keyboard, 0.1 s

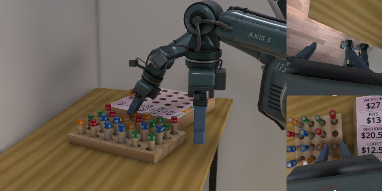R -31 498 1521, -45 87 18, 38 0 93, 36. L 111 318 873, 0 100 0, 13 0 99, 110. Base. Camera 583, 0 28 96, 100 0 0

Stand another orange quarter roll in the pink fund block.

R> f3 s1
